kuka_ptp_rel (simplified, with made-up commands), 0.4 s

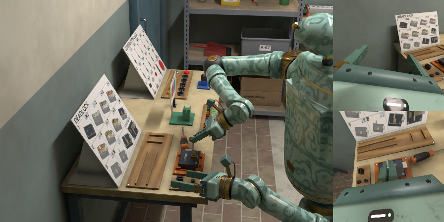R joints 90 36 -107 134 74 -132 -14, 465 -172 107, 75 -25 -61, -31 -95 1, 4. L joints 19 23 -7 115 66 -45 152, 579 178 178, 83 -56 -7, -55 -78 -30, 110. Torso joints 323. Base. Camera 813 1299 966, -15 -89 -44, -99 17 -1

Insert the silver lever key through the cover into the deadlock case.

R: PTP_REL {A1 -0.40, A2 -0.53, A3 -0.20, A4 -0.06, A5 -0.25, A6 -0.59, A7 1.02}
R: GRIP(0.4)
L: PTP_REL {A1 0.01, A2 0.04, A3 0.00, A4 -0.06, A5 0.07, A6 0.05, A7 -0.06}
